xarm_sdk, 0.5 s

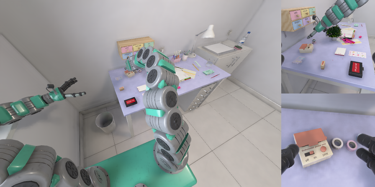R 887 -245 159, 79 -21 -57, -6 -96 27, 85, tips 0 -52 146, 12 50 147, -12 50 147. L 578 199 299, 37 -93 -7, -93 -36 -9, 126, tips 0 75 145, 12 -74 147, -12 -74 147. Camera 23 -28 738, 61 -23 -76, -35 -93 0
right.set_servo_cartesian([887.1, -244.9, 159.3, 154.8, -50.7, 16.6])
right.set_gripper_position(571)
right.move_thumb(0.0, -51.9, 145.7)
right.move_index(11.5, 49.7, 146.9)
right.move_middle(-11.5, 50.1, 146.7)
left.set_servo_cartesian([577.7, 199.2, 299.5, -127.9, -83.5, -120.7])
left.set_gripper_position(850)
left.move_thumb(0.0, 75.2, 145.4)
left.move_index(11.5, -74.1, 146.5)
left.move_middle(-11.5, -74.1, 146.5)

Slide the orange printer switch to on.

finish()
